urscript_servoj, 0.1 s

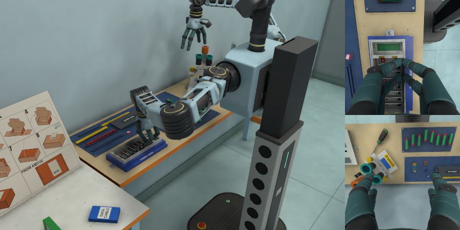R joints 125 35 -103 94 -61 96 147, 456 -130 317, 0 0 -100, 0 100 0, 112, tips 19 -66 131, 19 66 131, -19 66 131, -19 -66 131. L joints 97 107 -113 133 -91 74 -156, 294 344 64, 0 -22 -98, -100 2 0, 0, tips 19 7 131, 19 -8 131, -19 -7 130, -19 8 130. Torso joints 632. Base. Camera -564 1216 901, 56 -66 -51, -75 -66 3
servoj([2.1839, 0.6100, -1.7931, 1.6362, -1.0671, 1.6814, 2.5688]) # right
rq_move(0) # right
set_thumb([0.019, -0.066, 0.131]) # right
set_index([0.019, 0.066, 0.131]) # right
set_middle([-0.019, 0.066, 0.131]) # right
set_ring([-0.019, -0.066, 0.131]) # right
servoj([1.6924, 1.8705, -1.9687, 2.3280, -1.5928, 1.2944, -2.7212]) # left
rq_move(255) # left
set_thumb([0.019, 0.007, 0.131]) # left
set_index([0.019, -0.008, 0.131]) # left
set_middle([-0.019, -0.007, 0.130]) # left
set_ring([-0.019, 0.008, 0.130]) # left
set_torso([0.632])
set_base([0.000, 0.000, 0.0000])

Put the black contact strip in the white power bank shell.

servoj([1.6747, 1.8495, -1.9779, 2.3445, -1.6536, 1.2850, -2.6737]) # left
set_thumb([0.019, -0.002, 0.127]) # left
set_index([0.019, 0.005, 0.125]) # left
set_middle([-0.019, 0.004, 0.125]) # left
set_ring([-0.019, -0.003, 0.126]) # left
set_base([0.000, 0.000, 0.0006])
